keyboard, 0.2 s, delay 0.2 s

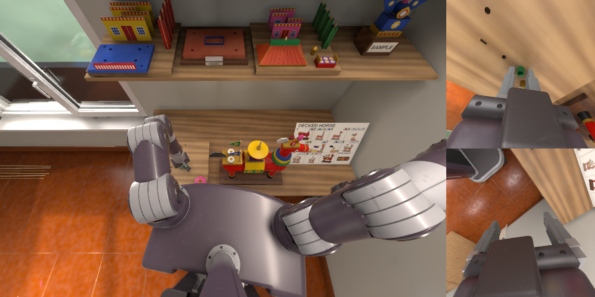R 464 751 137, 1 100 1, 51 -2 86, 94. L -250 1018 397, 0 100 0, 86 0 50, 26. Base. Camera 1072, 0 89 46, 100 0 0

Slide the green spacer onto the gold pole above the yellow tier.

-
